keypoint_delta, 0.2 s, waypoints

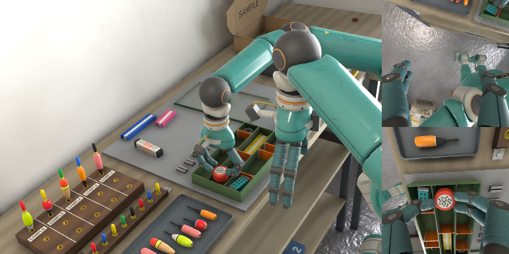R 0 786 942, -1 100 0, -81 -1 58, 32, tips 0 -27 130, 12 22 131, -12 23 131. L 130 568 666, 0 100 0, 43 0 90, 126, tips 0 75 145, 12 -74 147, -12 -74 147. Base. Camera 1626, -5 56 83, 100 9 0

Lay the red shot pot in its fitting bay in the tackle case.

R501512500488500509512500491t500520489i500485493m500483492 L500500501 B500500500
